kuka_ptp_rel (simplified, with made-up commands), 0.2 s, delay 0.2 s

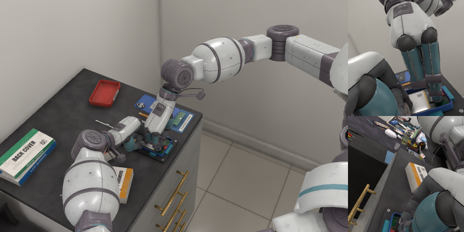R joints 86 45 -71 111 87 -58 -23, 622 -29 942, 0 5 -100, 15 99 5, 0, tips 21 50 153, 24 71 155, 9 55 79. L joints 91 38 -82 87 132 -51 -57, 681 -24 926, -25 -40 -88, -11 92 -39, 0, tips 29 -55 100, 25 -63 154, 9 -54 93. Torso joints 478. Base. Camera 218 628 1911, 32 -60 -73, -88 -47 0

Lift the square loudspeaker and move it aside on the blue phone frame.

R: GRIP(0.2)
